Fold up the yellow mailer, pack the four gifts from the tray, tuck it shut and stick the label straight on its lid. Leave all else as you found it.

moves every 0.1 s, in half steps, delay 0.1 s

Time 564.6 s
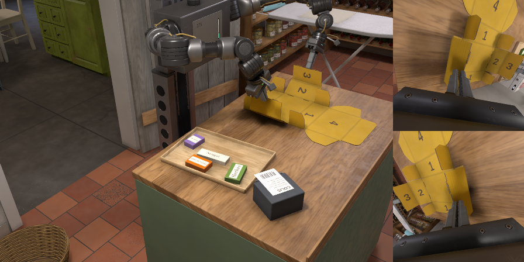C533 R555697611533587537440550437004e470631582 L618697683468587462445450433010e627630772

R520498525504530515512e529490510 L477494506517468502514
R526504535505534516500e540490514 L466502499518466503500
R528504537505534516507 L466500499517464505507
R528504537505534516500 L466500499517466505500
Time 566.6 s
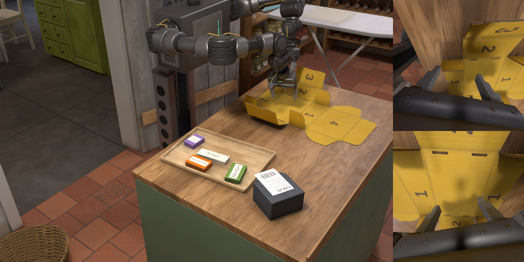C533 R586718645521595524414506550093e517644606 L590708686488598485560495420090e625631750

R538556534508534509500 L477536506508464504500
R525550521504522505500 L485522504504476502500
R509540508e512520511
R500522500500502500500 L497498500500500500500
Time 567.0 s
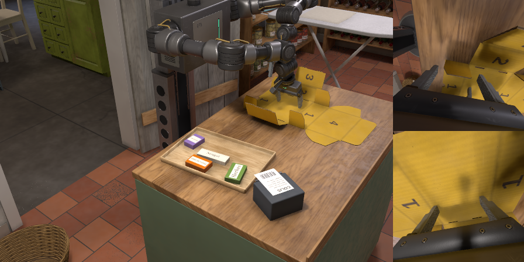C533 R593728650521595523425500566095e522651612 L586715687489599487575499434092e625634747

R497518500
hold
hold
hold
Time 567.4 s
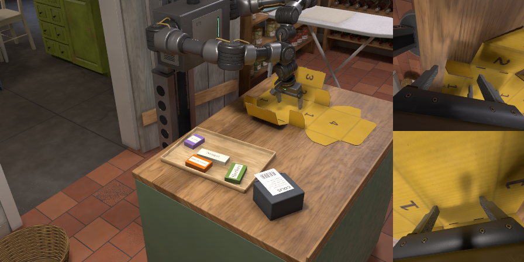C533 R593728650521595524425500566095e522651612 L585714688489599487575499434092e625633747

hold
hold
L503502497
L505502496
hold
